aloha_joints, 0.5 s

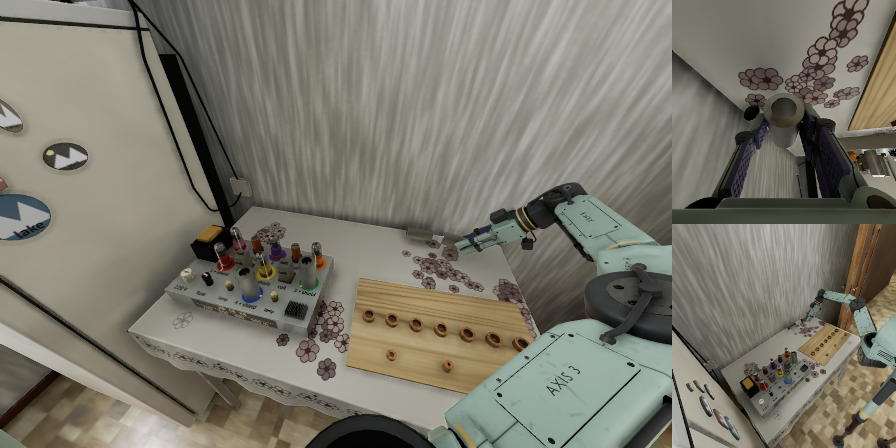R joints 51 106 -115 50 -23 81 88, 854 -172 97, 11 61 -79, -98 18 0, 41. Torso joints 574. Base. Head 20 38. Camera 237 30 566, 74 27 -62, 34 -94 0
[0.887, 1.847, -2.015, 0.880, -0.399, 1.408, 1.542, 0.34, 0.574, 0.000, 0.000, 0.000, 0.350, 0.663]

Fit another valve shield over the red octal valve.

[0.865, 1.920, -2.041, 0.883, -0.381, 1.476, 1.552, 0.26, 0.574, 0.000, 0.000, 0.000, 0.351, 0.663]
